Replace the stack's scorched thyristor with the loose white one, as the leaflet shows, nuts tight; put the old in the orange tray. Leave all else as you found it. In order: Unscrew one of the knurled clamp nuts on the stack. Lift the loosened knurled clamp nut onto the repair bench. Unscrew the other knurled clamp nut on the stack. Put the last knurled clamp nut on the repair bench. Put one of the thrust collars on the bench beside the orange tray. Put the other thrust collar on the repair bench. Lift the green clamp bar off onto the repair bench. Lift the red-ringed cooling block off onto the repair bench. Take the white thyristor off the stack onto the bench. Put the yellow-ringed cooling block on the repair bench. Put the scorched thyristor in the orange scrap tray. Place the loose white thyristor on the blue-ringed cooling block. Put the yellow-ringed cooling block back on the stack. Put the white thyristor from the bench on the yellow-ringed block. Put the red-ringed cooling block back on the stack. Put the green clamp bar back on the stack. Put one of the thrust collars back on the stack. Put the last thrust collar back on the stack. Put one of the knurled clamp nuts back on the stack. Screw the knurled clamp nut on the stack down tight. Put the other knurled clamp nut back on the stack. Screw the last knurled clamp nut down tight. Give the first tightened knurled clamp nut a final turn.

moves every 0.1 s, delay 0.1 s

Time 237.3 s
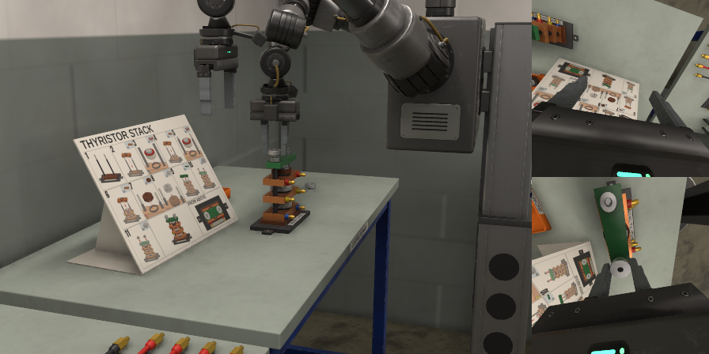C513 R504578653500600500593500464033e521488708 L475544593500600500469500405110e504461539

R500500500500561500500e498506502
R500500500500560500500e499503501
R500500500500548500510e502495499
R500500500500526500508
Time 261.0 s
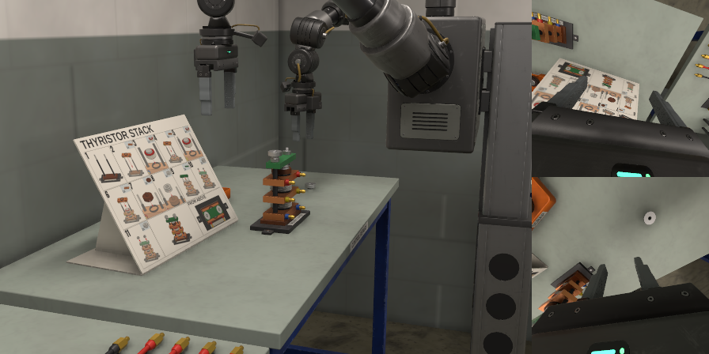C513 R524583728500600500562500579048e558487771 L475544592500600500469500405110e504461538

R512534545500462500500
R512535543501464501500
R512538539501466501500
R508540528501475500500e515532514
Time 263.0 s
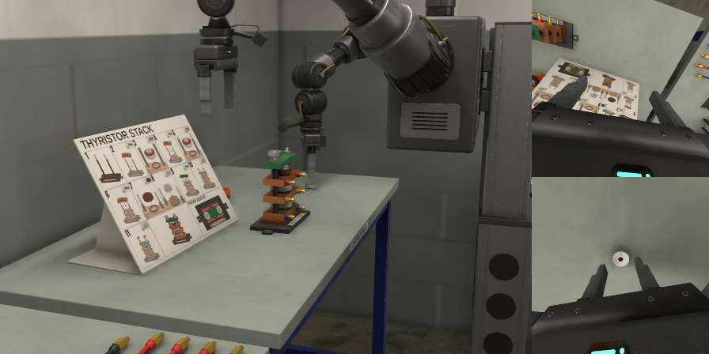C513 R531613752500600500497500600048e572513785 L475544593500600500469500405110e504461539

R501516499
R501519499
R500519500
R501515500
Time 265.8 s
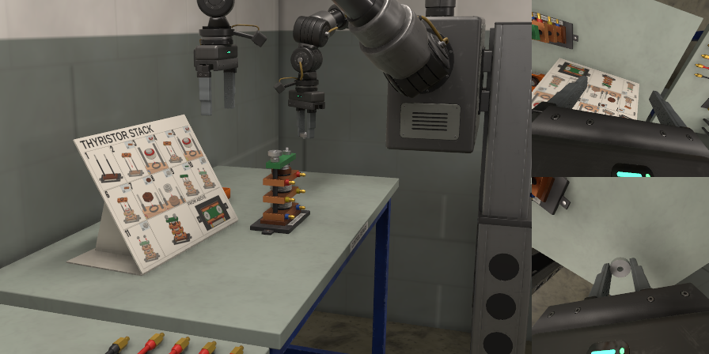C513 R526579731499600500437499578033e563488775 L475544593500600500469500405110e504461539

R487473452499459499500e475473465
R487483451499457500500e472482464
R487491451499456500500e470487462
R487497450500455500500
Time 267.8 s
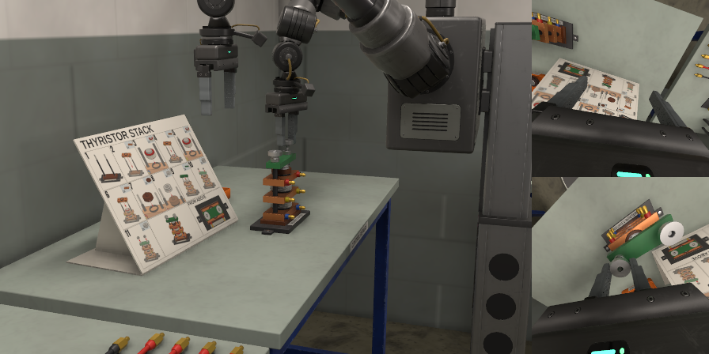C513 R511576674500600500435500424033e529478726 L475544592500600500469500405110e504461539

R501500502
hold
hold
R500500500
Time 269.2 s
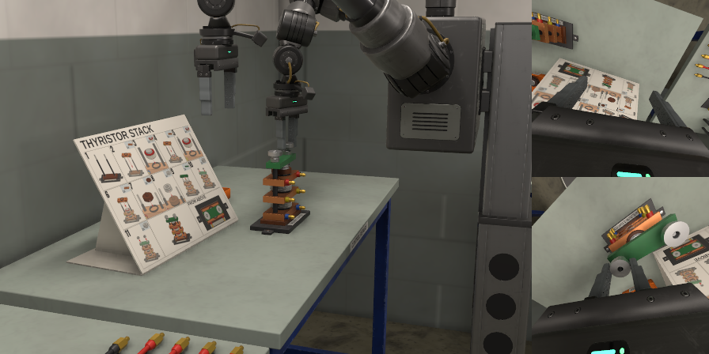C513 R511578674500600500434500425033e528480726 L475544592500600500469500405110e504461539

R500501501500555500500
R500501501500557500500e498505502
R500501501500557500500
R500501501500557500500
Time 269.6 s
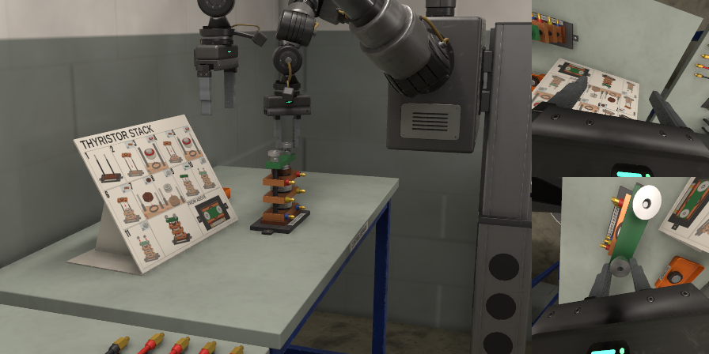C513 R511578674500600500401500487033e528482728 L475544593500600500469500405110e504461539

R500501501500556500500
R500501501500557500500
R500501501500557500500e499505502
R500501501500557500500
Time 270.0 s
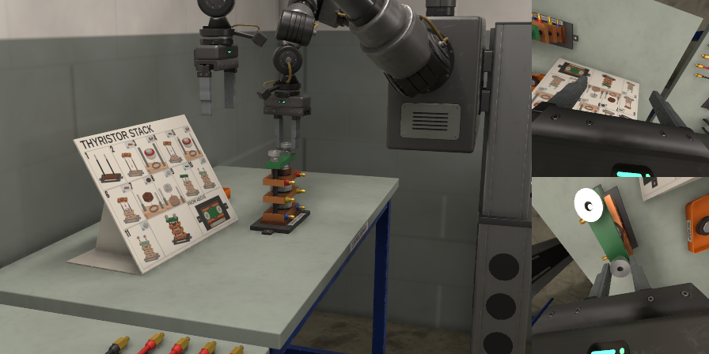C513 R511578674500600500419500559033e527485729 L475544592500600500469500405110e504461539

R500501501500557500500
R500501501500556500500
R500501501500557500500e499502500
R500501501500557500500e502493497
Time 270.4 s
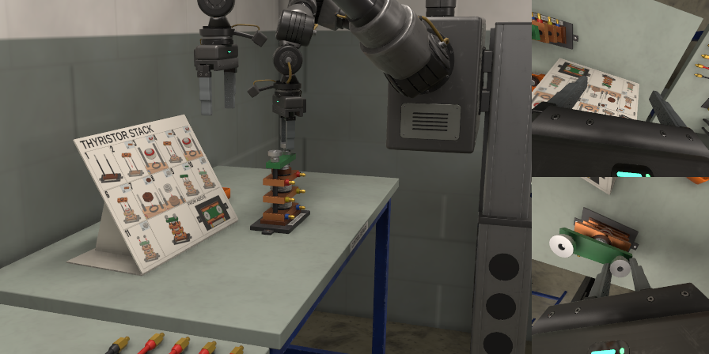C513 R512578674500600500482500598033e526487730 L475544592500600500469500405110e504461539

R500501501500557500500
R500501501500556500500
R500501501500556500500e499503501
R500501501500556500500
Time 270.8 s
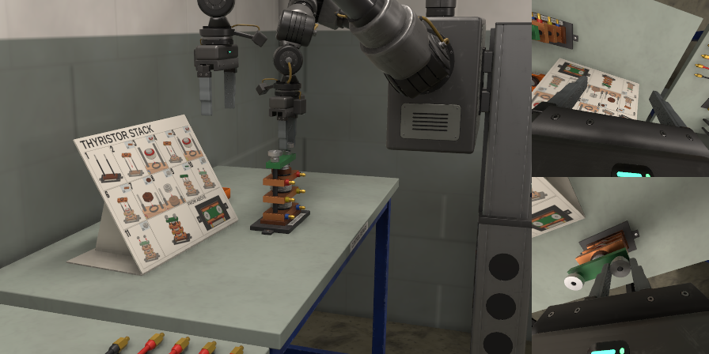C513 R511578674500600500555500584033e526486730 L475544592500600500469500405110e504461539

R500501501500557500500e500498498
R500501501500557500500e501495497
R500501501500556500500
R500501501500557500500
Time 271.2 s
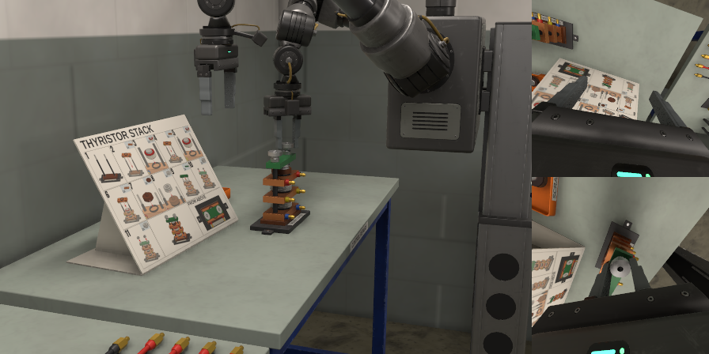C513 R511578674500600500597500522033e527485729 L475544592500600500469500405110e504460539

R500501501500557500500e498506501
R500501501500556500500
R500501501500556500500e500499497
R500501501500556500500e502494497
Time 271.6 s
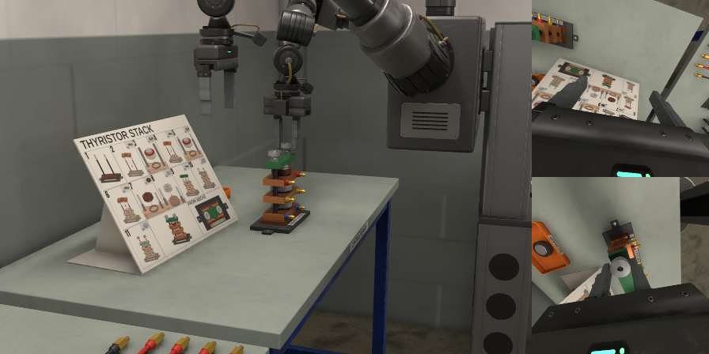C513 R511578674500600500586500449033e526487729 L475544592500600500469500405110e504460539

R500501501500557500500
R500502501500552500510e499502501
R500501501500535500508
R500501500500515500500
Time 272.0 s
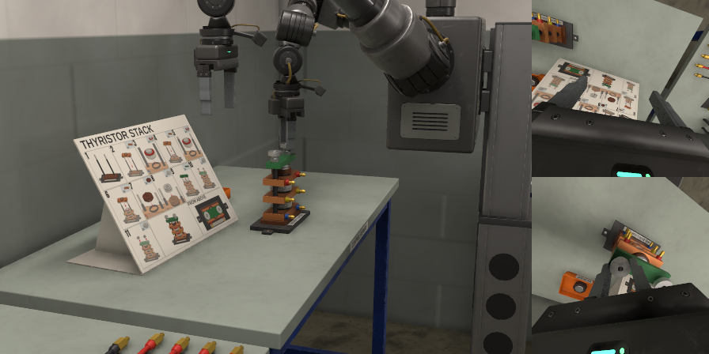C513 R511578674500600500530500405041e526486729 L475544593500600500469500405110e504461539

hold
hold
hold
R501499501500496500500
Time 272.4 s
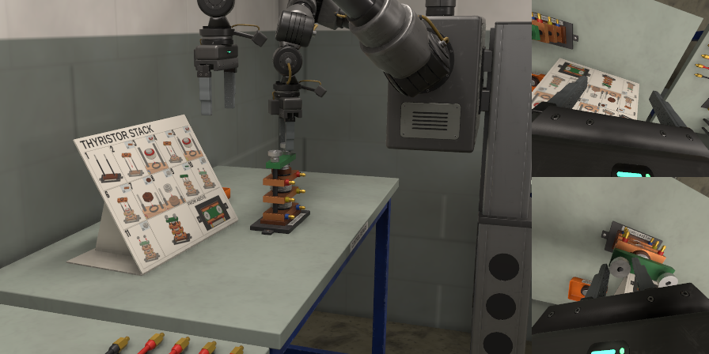C513 R511578674500600500524500403041e526486729 L475544593500600500469500405110e504460539

R501499502500478500500
R500499501500457500500
R500500500500444500500e502494497
R500500499500441500500
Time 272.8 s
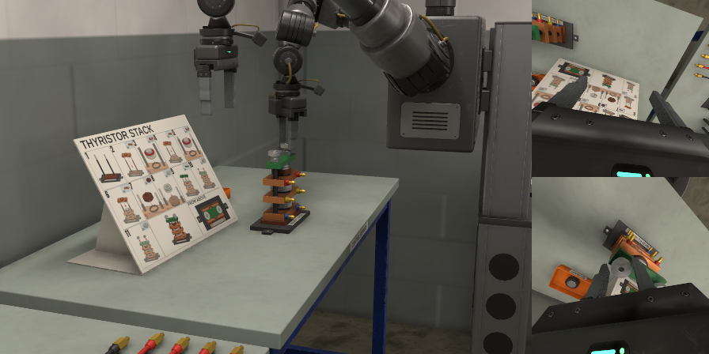C513 R511578674500600500558500419041e526485729 L475544593500600500469500405110e504460539

R500500500500440500500
R500499500500440500500e502493496
R500500500500440500500
R501500500500441500500
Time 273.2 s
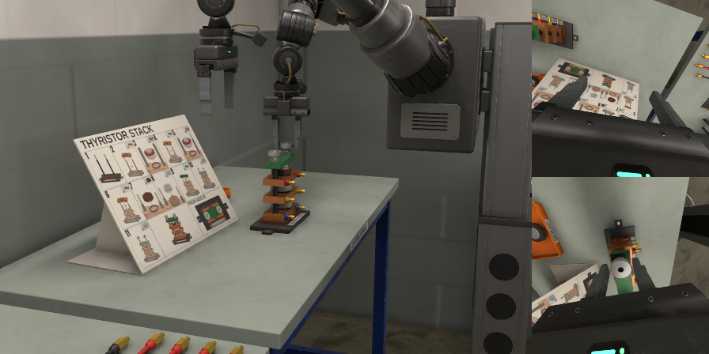C513 R511578674500600500599500486041e527483728 L475544593500600500469500405110e504461539

R501500500500441500500e503491497
R500499500500440500500
R500499500500440500500
R500500500500440500500
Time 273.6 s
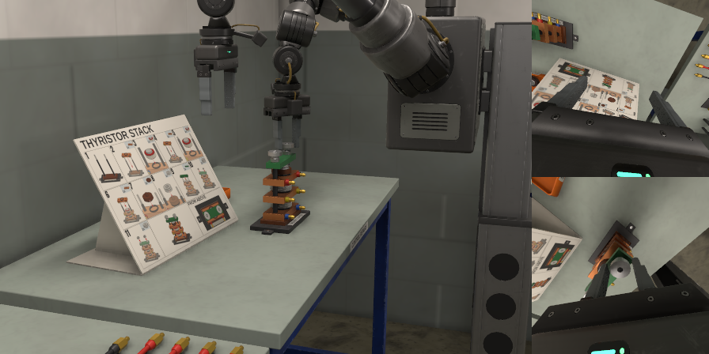C513 R511578674500600500578500563041e528480727 L475544593500600500469500405110e504461539

R500500500500441500500e502493496
R500500500500441500500
R500500501500441500500
R500500500500440500500e502494497
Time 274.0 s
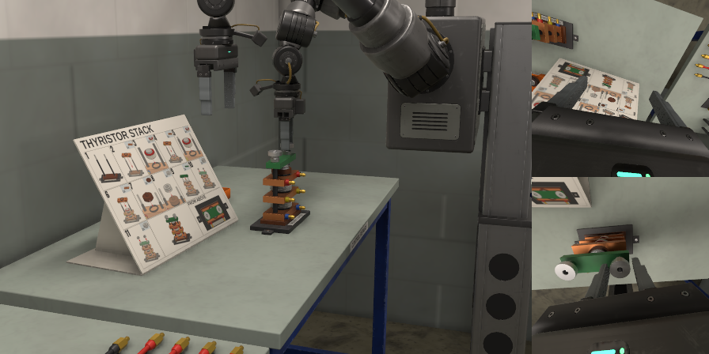C513 R511578674500600500509500600041e529478725 L475544593500600500469500405110e504461539

R500500501500441500500
R500500500500440500500e503491495
R501500500500440500500
R500499500500439500500
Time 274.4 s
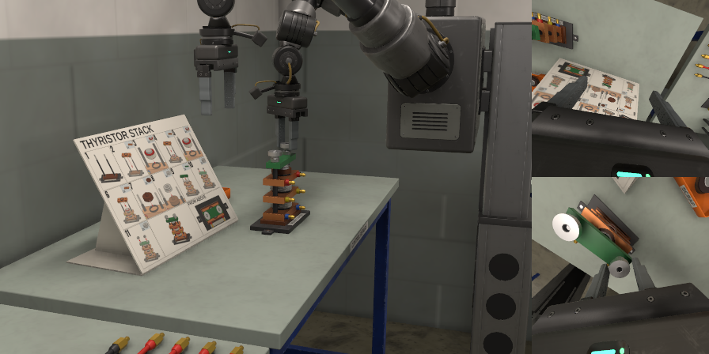C513 R511578674500600500434500575041e530475724 L475544593500600500469500405110e504461539

R500499500500440500500e503493496
R500500500499440500500
R500500500500441500500
R500500500500441500500e503493495
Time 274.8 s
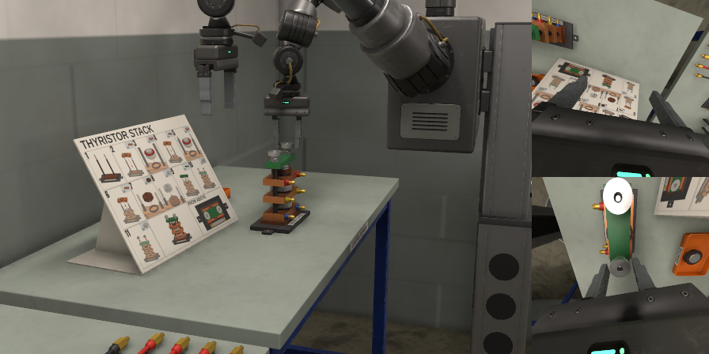C513 R511578674500600500400500503041e531472722 L475544592500600500469500405110e504461539

R500500500500441500500
R500500500500441500500
R500499500500441500500e503492494
R500500500500444500500
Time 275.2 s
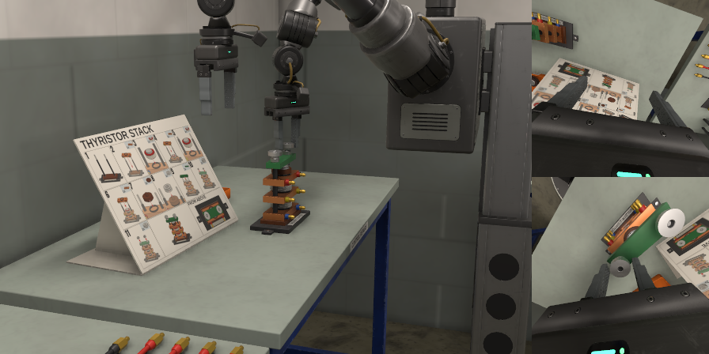C513 R511578674500600500428500430041e532470720 L475544592500600500469500405110e504461539

R501500500500458500500
R501500500500475500500
R500500501500485500500
R500500501500488500500
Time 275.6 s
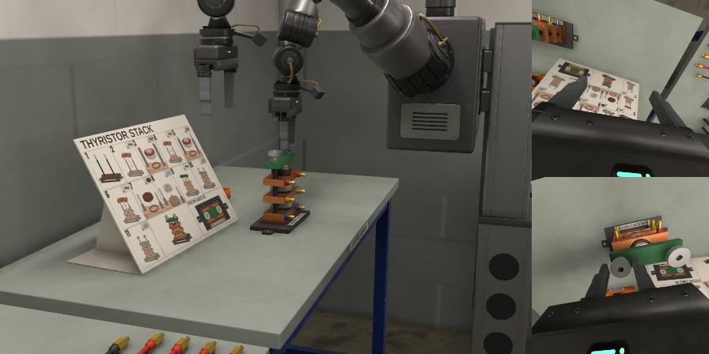C513 R511578674500600500472500404041e532468718 L475544593500600500469500405110e504461539

R500500500500488500500
R500499500500488500500
R500500500500488500500
R500500499500488500500e502495494
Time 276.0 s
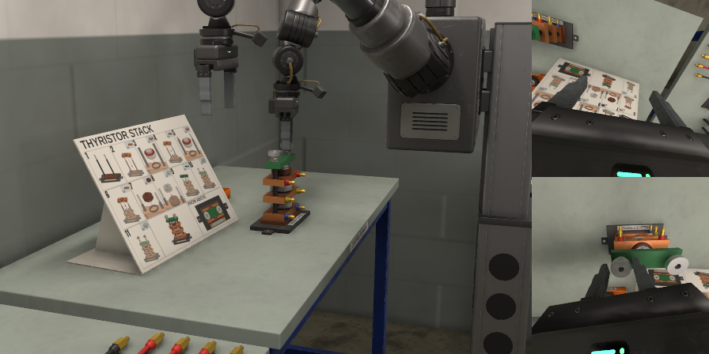C513 R511578674500600500488500401041e533468718 L475544593500600500469500405110e504461539

R501502497500488499500e511475464
R501500499500490500500e521460440
R500498501500494500500e519468451
R501497501
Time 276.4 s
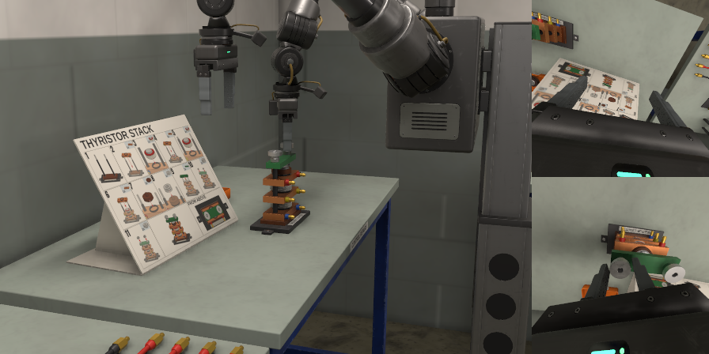C513 R511578674500600500503500400041e536460706 L475544593500600500469500405110e504461539

hold
R500500503500500500500
R499501502500500500486
hold
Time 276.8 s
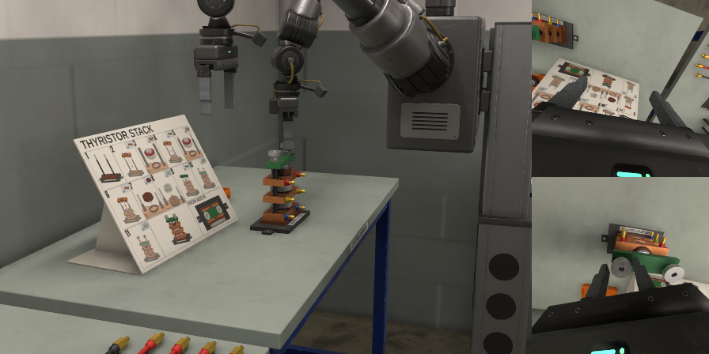C513 R511578675500600500504500400041e539456701 L475544593500600500469500405110e504461538

R500500499500501500500
R500500500500516500500e495507516
R500500502500538500500e488518536
R500500502500554500500e487522537
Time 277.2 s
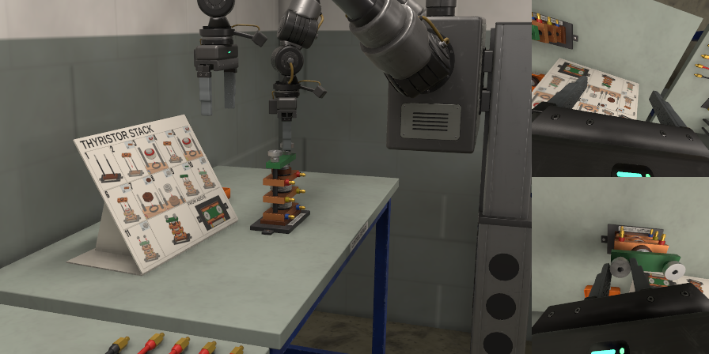C513 R511578674500600500491500400033e538457703 L475544592500600500469500405110e504461539

R500500502500559500493
R500500502501560500504
R500500502501560500500
R500500502500561500500
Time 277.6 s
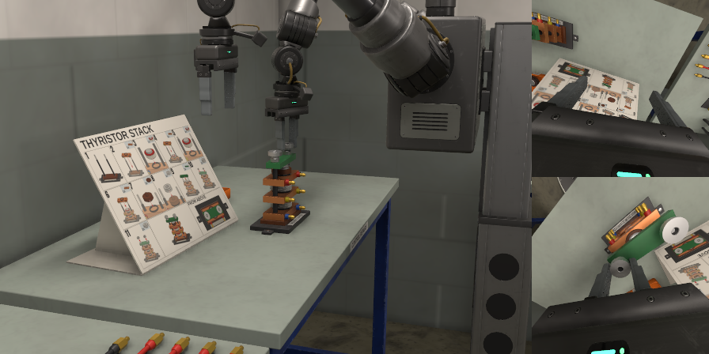C513 R511578674500600500423500436033e534464714 L475544592500600500469500405110e504461539

R500500501500560500500e498504506
R500500501500560500500
R499500501501560500500
R499500502501559500500e498505505
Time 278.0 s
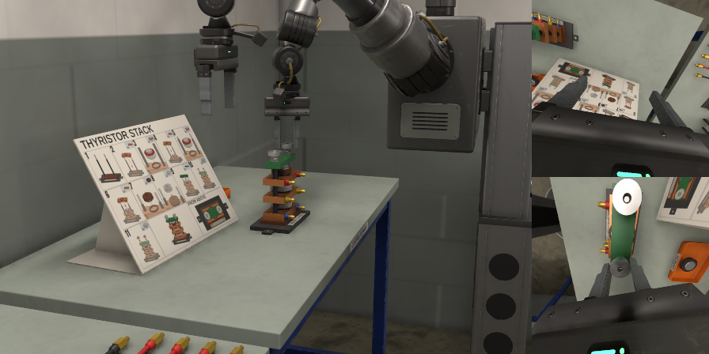C513 R511578674500600499401500512033e533466716 L475544593500600500469500405110e504461539

R499500502500560500500
R499500502500560500500
R499500502500561500500e498505505
R499500502500561500500
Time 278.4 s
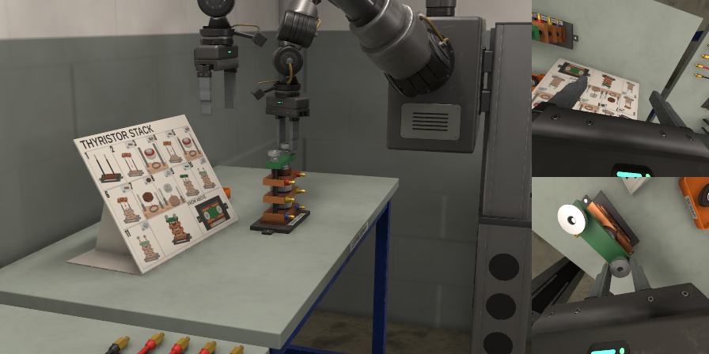C513 R511578674500600500441500580033e532469719 L475544592500600500469500405110e504461539

R499500502500559500500
R499500502500560500500
R499500502501560500500e498505504
R499500502501560500500
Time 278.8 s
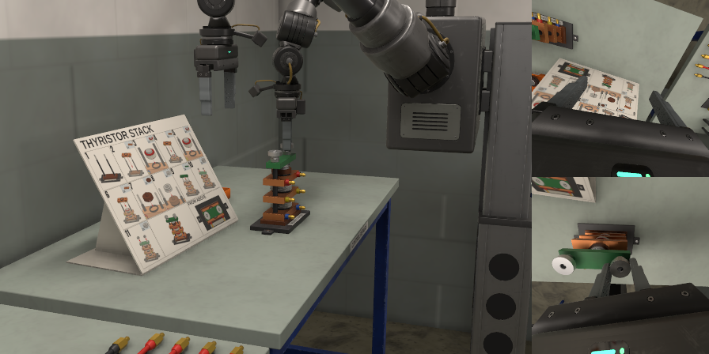C513 R511578674500600499517500598033e531472721 L475544592500600500469500405110e504461539

R499500502501560500500
R499500502501560500500e498505504
R499500502501559500500
R499500502501560500500
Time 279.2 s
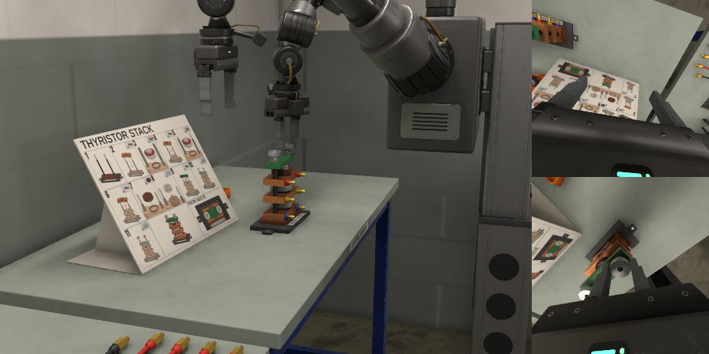C513 R511578674500600500584500555033e530474723 L475544592500600500469500405110e504461539

R499500502500560500500e498505504
R499500502500560500500
R499500502500559500500
R499500502501560500500e498506503
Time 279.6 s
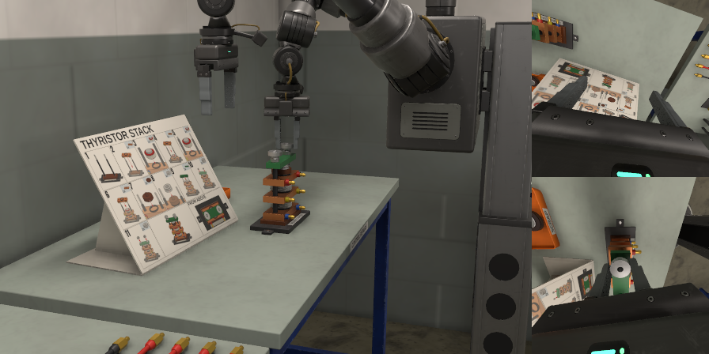C513 R511578674500600499597500478033e529476725 L475544592500600500469500405110e504460539

R500500502500560500500
R500500502500560500500
R500500502500559500510e499505503
R500500502500543499508
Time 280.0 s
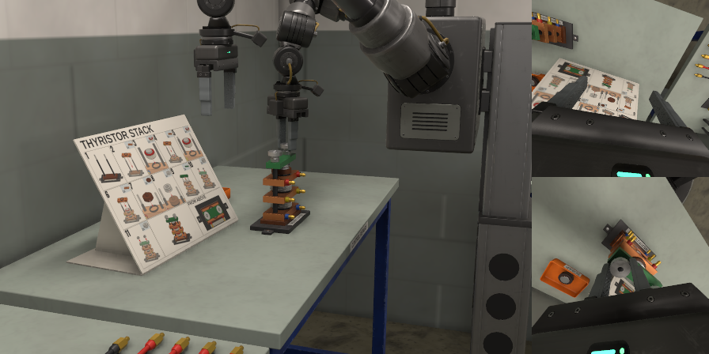C513 R511578674500600500551500414033e528480726 L475544592500600500469500405110e504461539

R500500502500522500500
R500500502500506500500
hold
hold
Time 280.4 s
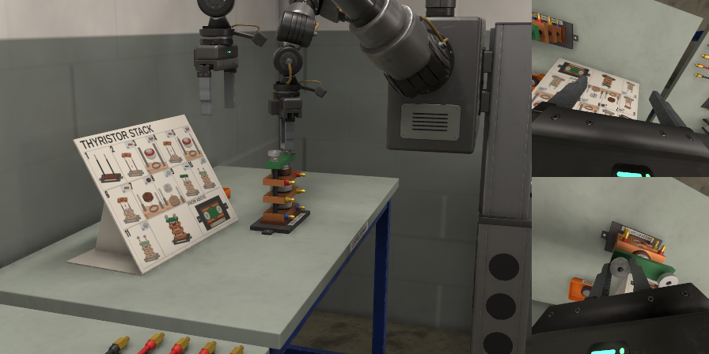C513 R511578674500600500523500403033e528480727 L475544592500600500469500405110e504461539

hold
hold
R500500500500499500500
R500499499500483500500
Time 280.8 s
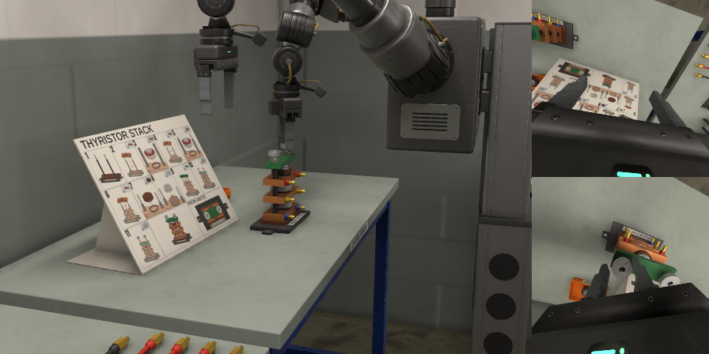C513 R511578675500600500524500403041e528480727 L475544593500600500469500405110e504461539

R500499499500462500500
R500500500500446500500e502493496
R500500500500441500500
R500500500500440500500
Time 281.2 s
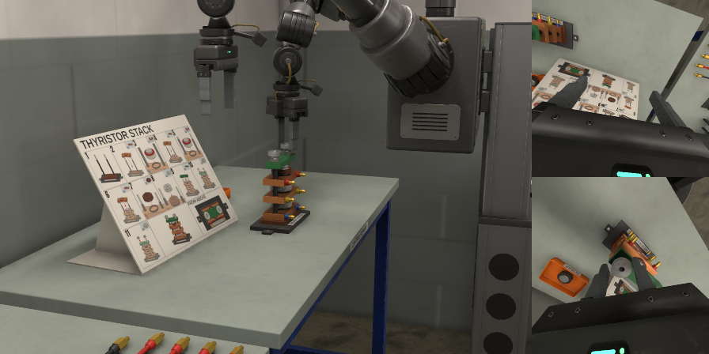C513 R511578675500600500569500427041e528479726 L475544593500600500469500405110e504461539

R500500500500440500500e502493496
R500500500500440500500
R501500500500440500500
R501500500500440500500e502493495
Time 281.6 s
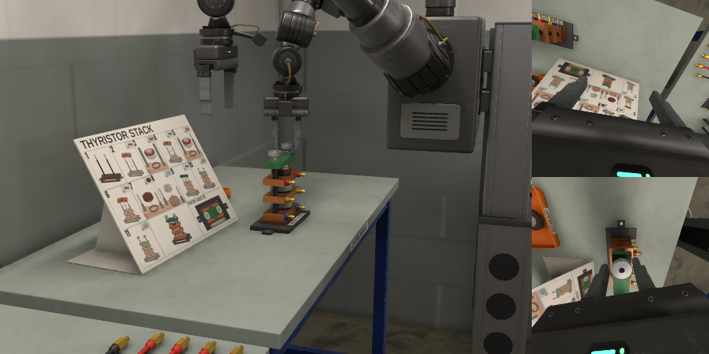C513 R511578675500600500600500500041e529476725 L475544593500600500469500405110e504461539

R500500501500441500500
R500499500500441500500
R500499500500440500500e503492495
R500500500500441500500
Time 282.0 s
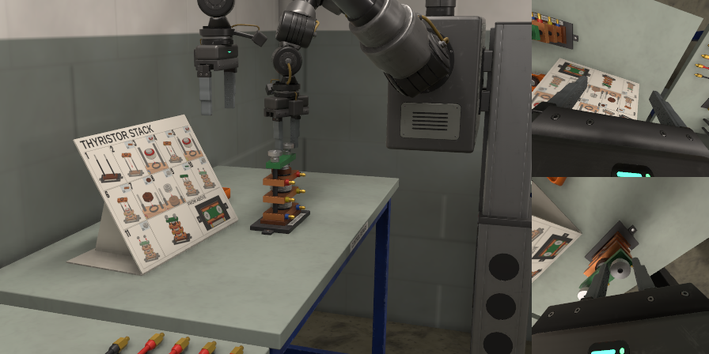C513 R511578675500600500569500573041e530474723 L475544593500600500469500405110e504461539

R500500500500441500500
R500500500500440500500e503493495
R500500500500440500500
R500500500499440500500
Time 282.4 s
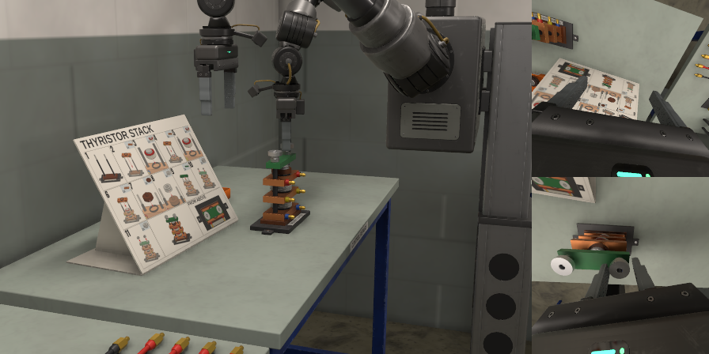C513 R511578675500600500495500600041e531471721 L475544593500600500469500405110e504461539

R500499500499440500500e503492495
R500499501500440500500
R501500500500440500500
R501500500500441500500
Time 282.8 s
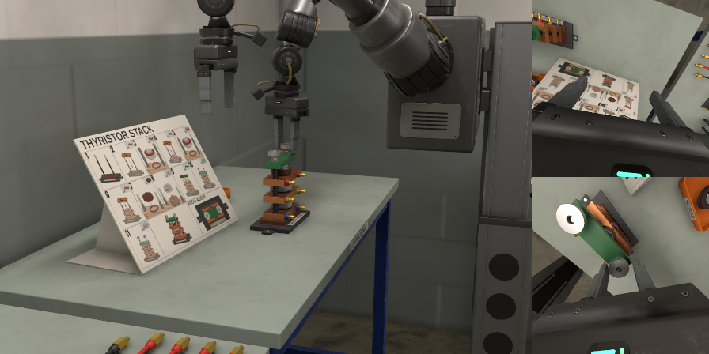C513 R511578675500600500424500565041e532468718 L475544593500600500469500405110e504460539

R500500500500441500500e504493494
R500500500500440500500
R500500500500440500500
R500499500500440500500e503493494
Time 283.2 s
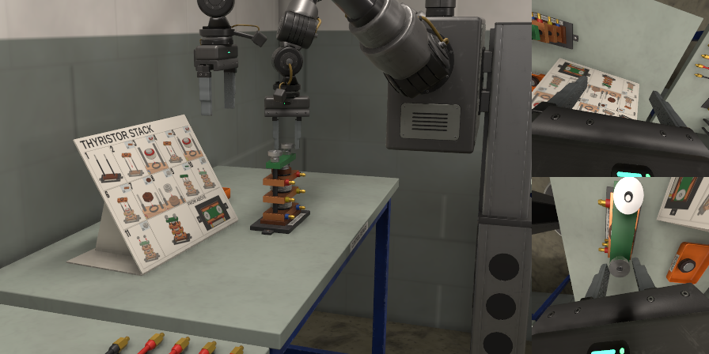C513 R511578674500600500401500490041e533466716 L475544593500600500469500405110e504461539

R500500501500440500500
R501500500500441500500e503493493
R501500500500441500500
R500499500500451500500
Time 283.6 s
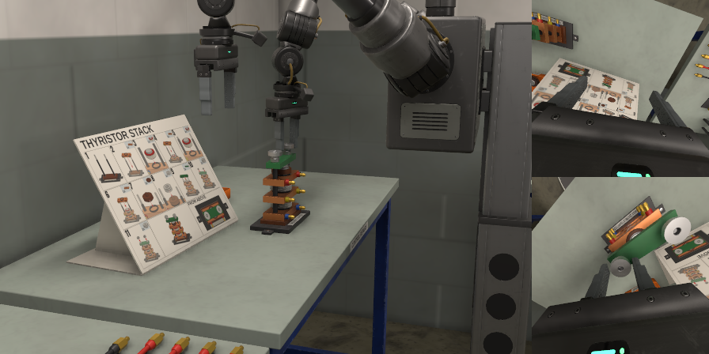C513 R511578675500600500439500421041e534464714 L475544593500600500469500405110e504461539

R500500500500465499500e502496495
R500500500500476499500
R500500500500479500500
R500500500500479500500e503495492
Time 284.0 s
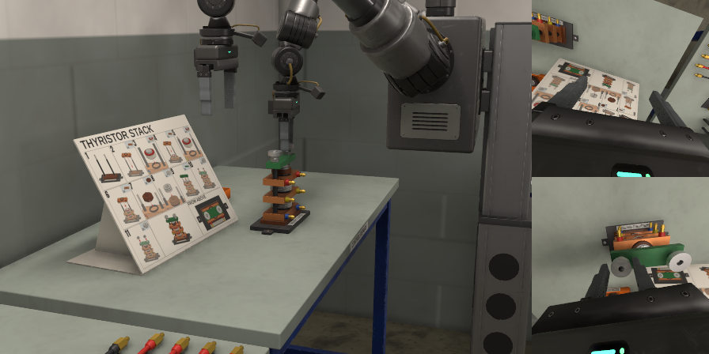C513 R511578674500600500482500402041e535462711 L475544593500600500469500405110e504461539

R500500500500481500500e511481467
R500500500500488500500e513480463
hold
R501500500500499500500
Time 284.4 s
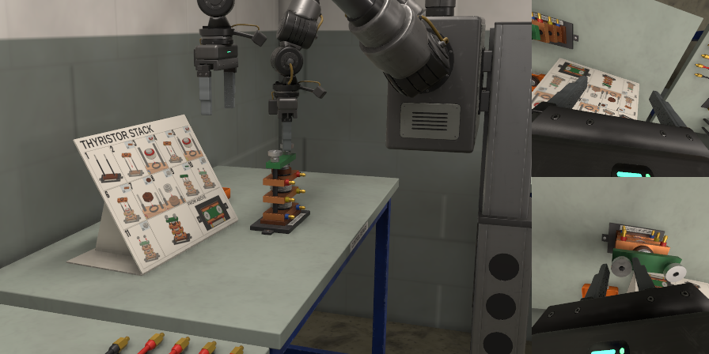C513 R511578675500600500504500400041e538457702 L475544593500600500469500405110e504461539

hold
R500500502
hold
hold
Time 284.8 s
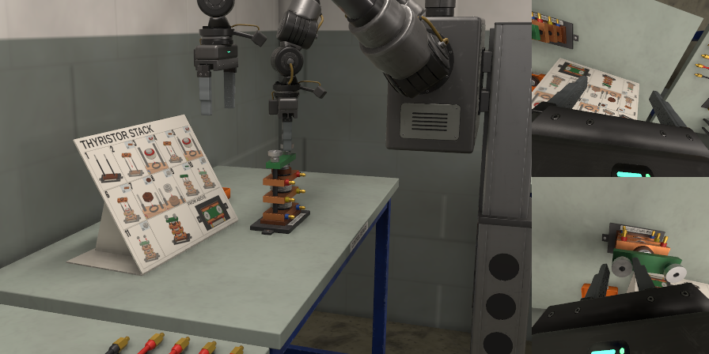C513 R511578675500600500504500400041e539457701 L475544593500600500469500405110e504461539

R501499498
hold
hold
hold
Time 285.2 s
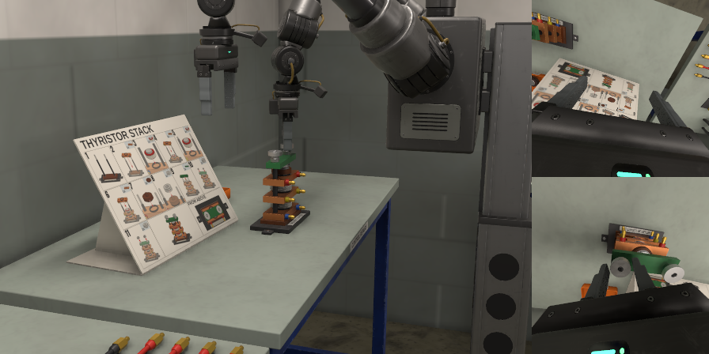C513 R511578674500600500504500400041e539457701 L475544592500600500469500405110e504461539

R500500500500500500486
hold
hold
hold
